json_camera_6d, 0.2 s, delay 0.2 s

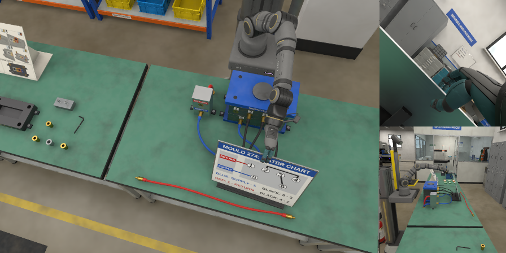R 279 107 1016, -8 74 67, -33 62 -71, 34, tips 12 16 105, 18 62 105, 3 63 105. Base. Camera 1268, -7 -40 -91
{"arm": {"position": [0.279, 0.107, 1.016], "rotation": [0.939, 0.282, -0.195, -0.333, 0.616, -0.713], "gripper": 0.034, "thumb": [0.012, 0.016, 0.105], "index": [0.018, 0.062, 0.105], "middle": [0.003, 0.063, 0.105]}, "base": [0.000, 0.000, 0.000]}

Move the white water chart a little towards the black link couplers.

{"arm": {"position": [0.279, 0.119, 1.029], "rotation": [0.940, 0.282, -0.195, -0.333, 0.615, -0.715], "gripper": 0.032, "thumb": [0.013, 0.018, 0.105], "index": [0.018, 0.061, 0.105], "middle": [0.003, 0.061, 0.105]}, "base": [0.000, 0.000, 0.000]}
